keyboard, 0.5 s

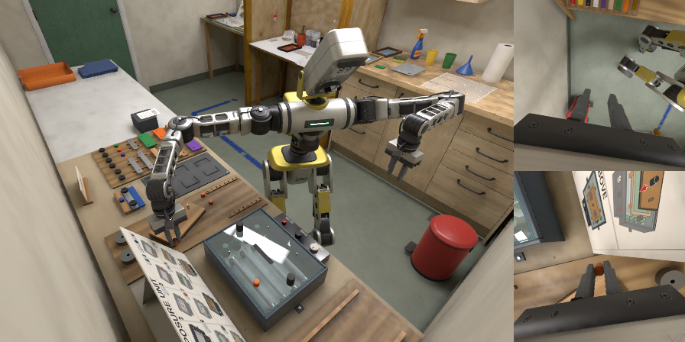R -268 816 617, 11 98 -14, -79 0 -61, 17. L 513 686 819, 0 100 0, -53 0 85, 32. Base. Camera 888, 1 64 77, 100 -1 0

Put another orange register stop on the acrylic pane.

R> d82 r43 s22 e15 x16
